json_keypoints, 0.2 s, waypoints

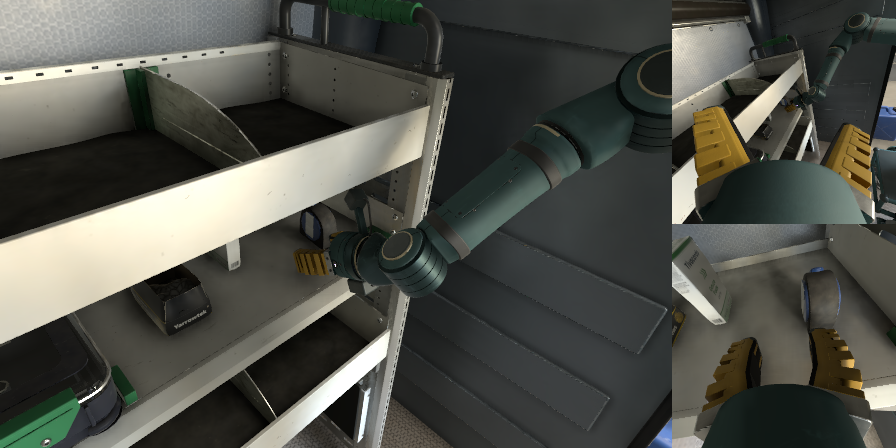R 716 -79 846, 90 -6 -44, -6 -100 0, 52. L 458 356 1139, 45 -89 -7, -82 -38 -42, 87. Camera 322 316 1261, 57 -62 -54, -71 -70 5
{"right": {"points": [608.3, -72.6, 898.9, 718.2, -43.7, 846.4, 713.8, -115.2, 846.5]}, "left": {"points": [404.3, 463.2, 1147.5, 414.2, 335.9, 1116.8, 502.2, 376.8, 1161.5]}}

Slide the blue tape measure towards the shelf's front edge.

{"right": {"points": [613.2, -83.6, 897.8, 724.0, -59.3, 845.4, 717.2, -129.0, 845.5]}, "left": {"points": [404.3, 463.2, 1147.8, 414.2, 335.8, 1117.0, 502.4, 376.9, 1161.8]}}
